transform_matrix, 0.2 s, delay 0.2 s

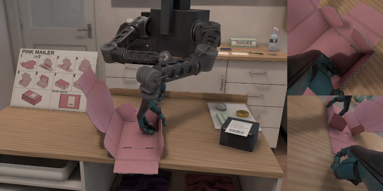R 364 157 11, -5 -1 -100, 98 17 -5, 0, tips 32 78 94, 28 109 121, 5 41 64, -10 38 59. L 633 358 35, -36 48 -80, -32 75 58, 43, tips 15 -18 125, 21 -74 125, 4 -77 126, -12 -75 121. Base. Camera 1467 998 547, -71 -61 -34, -65 76 0
right matrix: -0.172 0.984 -0.049 0.364 0.985 0.171 -0.008 0.157 0.000 -0.050 -0.999 0.011; gripper: 0.000; thumb: 0.032 0.078 0.094; index: 0.028 0.109 0.121; middle: 0.005 0.041 0.064; ring: -0.010 0.038 0.059
left matrix: -0.878 -0.317 -0.359 0.633 -0.464 0.747 0.475 0.358 0.117 0.584 -0.803 0.035; gripper: 0.043; thumb: 0.015 -0.018 0.125; index: 0.021 -0.074 0.125; middle: 0.004 -0.077 0.126; ring: -0.012 -0.075 0.121
base: 0.000 0.000 0.000

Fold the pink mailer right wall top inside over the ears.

right matrix: -0.172 0.984 -0.054 0.368 0.985 0.172 -0.011 0.159 -0.002 -0.055 -0.998 0.010; index: 0.029 0.110 0.121; middle: 0.005 0.040 0.065
left matrix: -0.878 -0.312 -0.364 0.631 -0.463 0.746 0.478 0.357 0.123 0.588 -0.800 0.031; gripper: 0.042; thumb: 0.015 -0.021 0.124; middle: 0.004 -0.082 0.127
